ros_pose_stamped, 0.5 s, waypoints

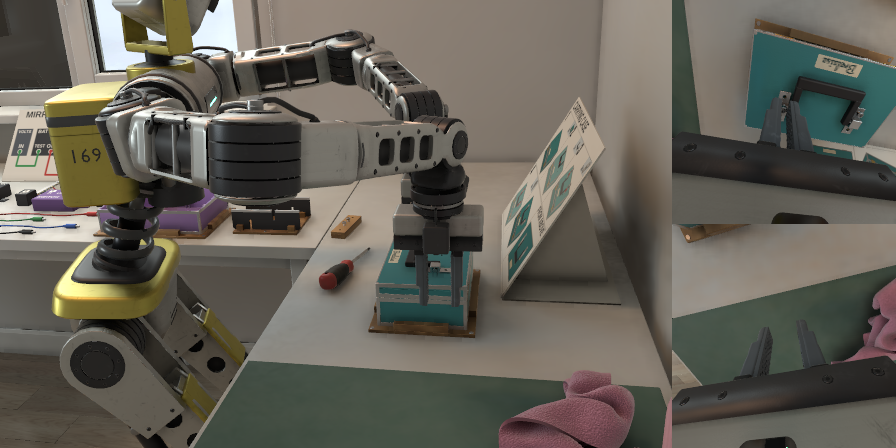R 421 -269 132, 0 0 -100, 97 -25 0, 30. L 426 -76 131, 0 0 -100, 25 97 0, 8. Base. Camera 281 -1114 552, 1 94 -34, 100 -3 -6
right_pose: {position: {x: 0.4207, y: -0.2690, z: 0.1322}, orientation: {x: 0.791, y: 0.611, z: 0.001, w: 0.000}}
right_gripper: {position: 0.0304}
left_pose: {position: {x: 0.4258, y: -0.0758, z: 0.1311}, orientation: {x: -0.127, y: -0.992, z: -0.002, w: 0.002}}
left_gripper: {position: 0.0082}
base: {forward: 0.0000, left: 0.0000, turn_left: 0.000}

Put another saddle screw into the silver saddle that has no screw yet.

right_pose: {position: {x: 0.4207, y: -0.2691, z: 0.1322}, orientation: {x: 0.791, y: 0.611, z: 0.001, w: 0.000}}
left_pose: {position: {x: 0.4262, y: -0.0732, z: 0.1141}, orientation: {x: -0.126, y: -0.992, z: -0.001, w: 0.000}}
left_gripper: {position: 0.0052}
base: {forward: -0.0002, left: 0.0000, turn_left: 0.000}
